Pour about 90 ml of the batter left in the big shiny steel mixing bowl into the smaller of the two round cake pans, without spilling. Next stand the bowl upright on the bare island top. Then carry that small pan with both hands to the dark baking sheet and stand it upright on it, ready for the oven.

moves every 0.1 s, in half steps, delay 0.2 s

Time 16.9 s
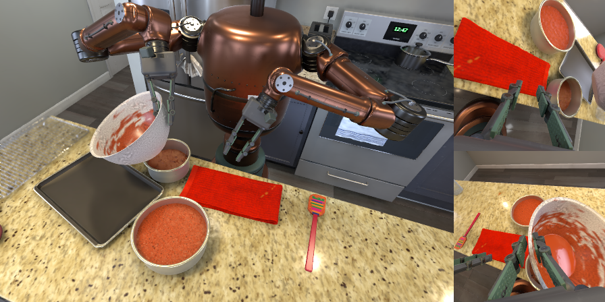C544 R463606398518577439402508482018e381592475 L511641399453582468412459524037e625599395

R555466540515496454500
R549468537515496454500
R541470534515496454500
R532470532515496454500
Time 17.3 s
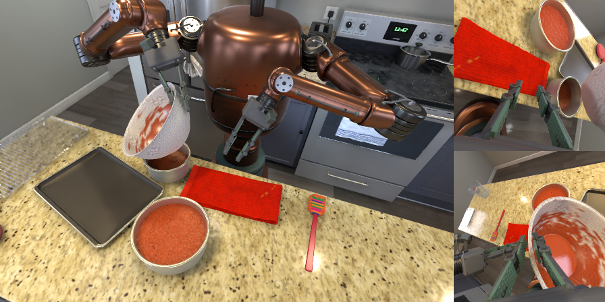C544 R473601405540573445409536481018e381597477 L511641399453582468412459524037e625599395

R527470531515496454500
R521470529515496454500
R513472527516494456500
R507472524516494456500
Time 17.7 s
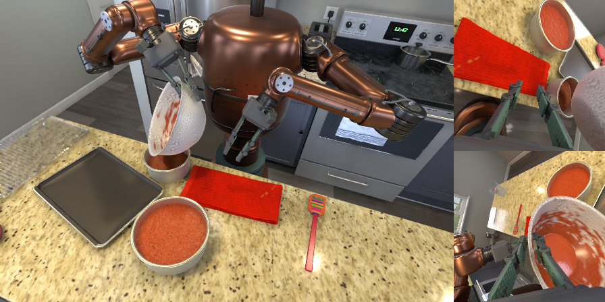C544 R479596410560564452422560483018e380606480 L511641399453582468412459524037e625599395

R494472517518494455500
R483472510517496453500
R463472500519496452500
R448470490519496452500
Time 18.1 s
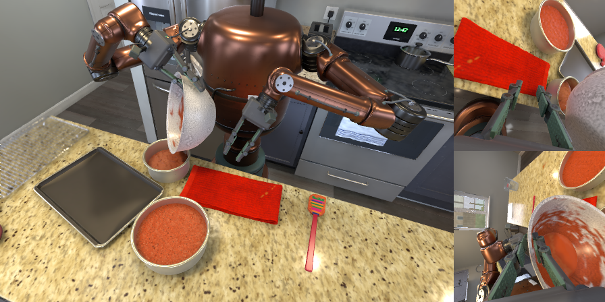C544 R480592413575552459438577487018e381614484 L511641399453582468412459524037e625599395

R434470482519496452500
R428472475520496454500
R423478470520496454500
R420480470520496454500
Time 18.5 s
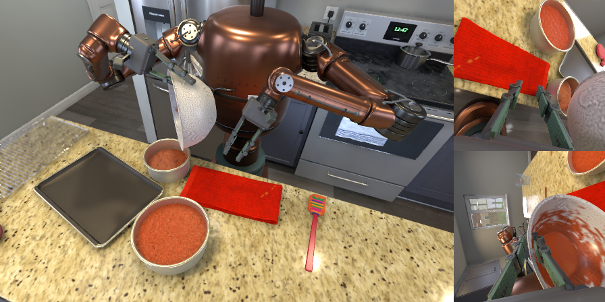C544 R471587412588532466464593495018e385629489 L511641399453582468412459524037e625599395

R418486466521496453500
R417492465521496453500
R416498463521496453500
R418504462521496453500
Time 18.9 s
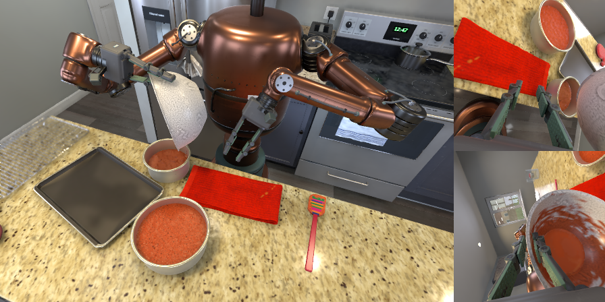C544 R459585407594515471486599503018e387635489 L511641399453582468412459524037e625599395

R420508461523496452500
R421514460523496452500
R422520457523496452500
R425524458523496452500
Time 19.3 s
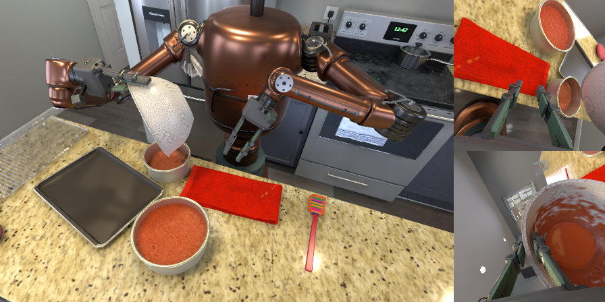C544 R444585400596491474514598517018e393643487 L511641399453582468412459524037e625599395

R427530457524496454500
R429534458524494454500
R438532460525494456500
R449524463525492456500
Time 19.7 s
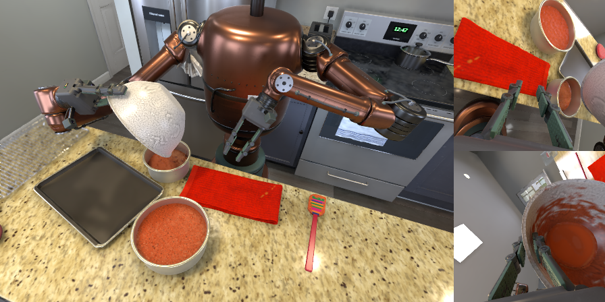C544 R431590393592469474537588529018e398648484 L511641399453582468412459524037e625599395

R466510469528490456500e541532479
R481496474527486459500e542530481
R496482481527482459500e538530485
R506472487525478460500e533526490
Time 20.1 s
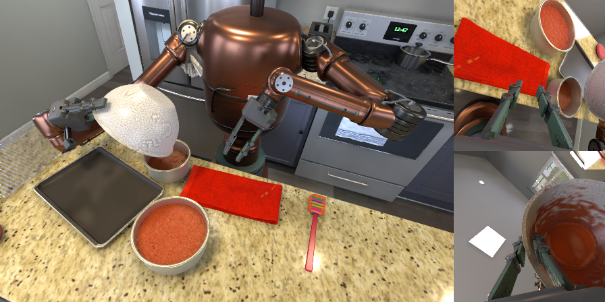C544 R422594387584452474555572543018e404652480 L511641399453582468412459524037e625599395

R516468488524478458500e538532494
R523468491521480456500e548538495
R528474493514484453500e564550495
R531482494506486450500e578556495
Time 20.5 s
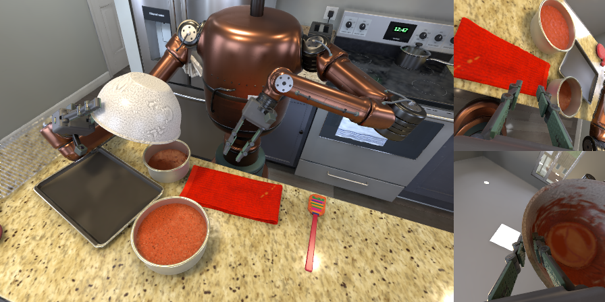C544 R423590385574438476562552558018e410656478 L511641399453582468412459524037e625599395

R530490496501490453500
R529494497497494458500
R522498499497498467500
R516498500499498475500
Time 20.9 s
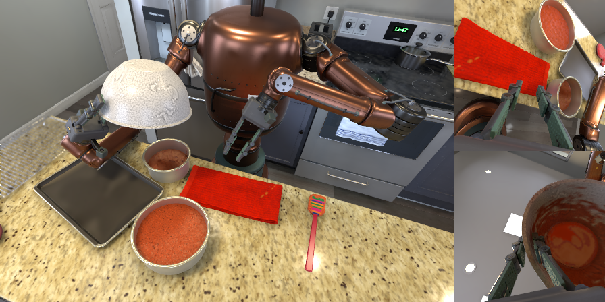C544 R428588383558421479569533565018e422664476 L511641399453582468412459524037e625599395

R499498498503500498500
hold
R501494502502500496500
hold
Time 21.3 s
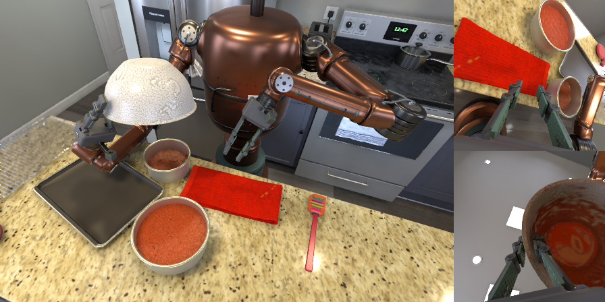C544 R428588384554418480570531565018e423665476 L511641399453582468412459524037e625599395

hold
hold
hold
R503496501
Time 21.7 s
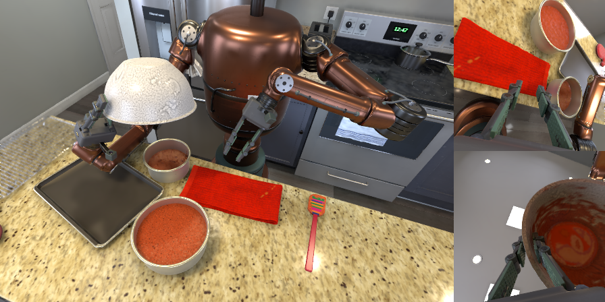C544 R428588384554418480570531565018e424665476 L511641399453582468412459524037e625599395

hold
hold
hold
hold
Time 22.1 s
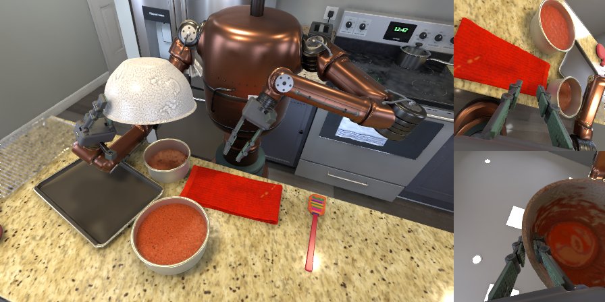C544 R429587384554418480570531565018e424665476 L511641399453582468412459524037e625599395

R504496500506496499500
R508496498512492500500
R515496498517484502500
R521496497524476505500
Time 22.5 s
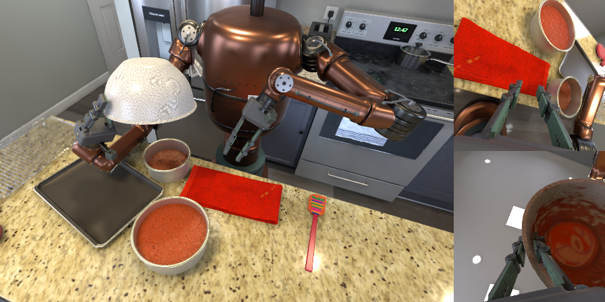C544 R429587384555419480569530565018e423665476 L511641399453582468412459524037e625599395

R526496497529470506500
R528496496533466509500
R529496495533464509500
R532496495534464511500
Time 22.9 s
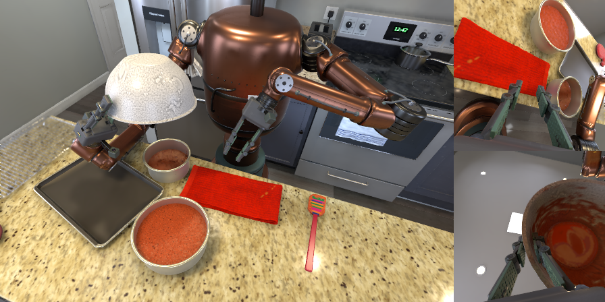C544 R432587383560423479558524577018e417662478 L511641399453582468412459524037e625599395

R532496495534464511500
R532496495534466511500
R530496496533466509500
R526496497530470508500
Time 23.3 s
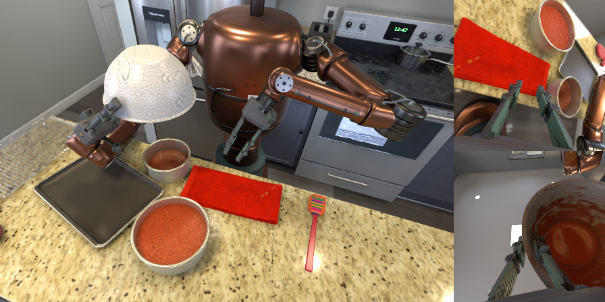C544 R437587382569431480539513591018e410657478 L511641399453582468412459524037e625599395

R521496497525474507500
R515496498519482505500
R508494498511492503500
R503494498504500500500
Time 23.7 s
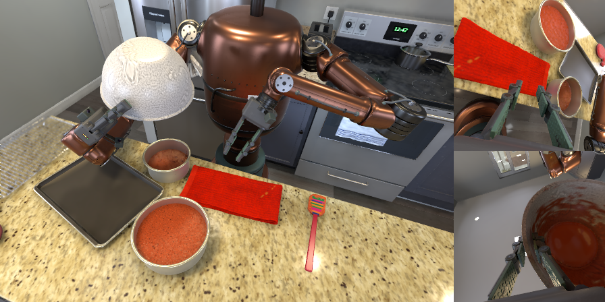C544 R441587382575437482524502597018e406652477 L511641399453582468412459524037e625599395

R496488498496508498500
R491486496491514496500
R485482495485520495500
R483478494482524492500
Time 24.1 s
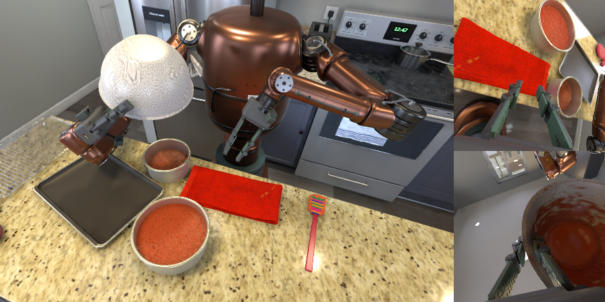C544 R442586381577438483522500598018e405651476 L511641399453582468412459524037e625599395

R478472494476526491500
R475470496473530490500
R471468498471532489500
R470468501470534487500
